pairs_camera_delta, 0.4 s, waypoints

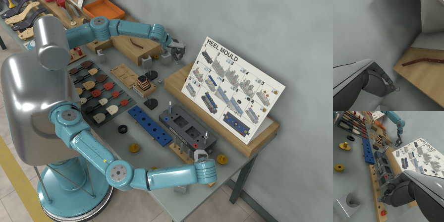R 124 227 1183, 1 60 80, 10 -79 60, 0, tips 15 39 125, 16 56 126, 6 43 72. L 62 -282 1604, 4 61 79, -90 37 -24, 0, tips 15 -39 124, 16 -57 125, 6 -44 70. Base. Camera 1176, -1 -63 -78

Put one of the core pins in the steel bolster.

R: position x=+0 y=-91 z=+28 rotation rx=-0.3 ry=+5.8 rz=+7.2 grip=+1 thumb thumb_x=+0 thumb_y=+3 thumb_z=-1 index index_x=+0 index_y=-2 index_z=-1 middle middle_x=+0 middle_y=+0 middle_z=+0 | L: position x=-1 y=-46 z=-57 rotation rx=+0.0 ry=+3.3 rz=+4.5 thumb thumb_x=+1 thumb_y=-4 thumb_z=-1 index index_x=+1 index_y=+4 index_z=-1 middle middle_x=+0 middle_y=+0 middle_z=-1
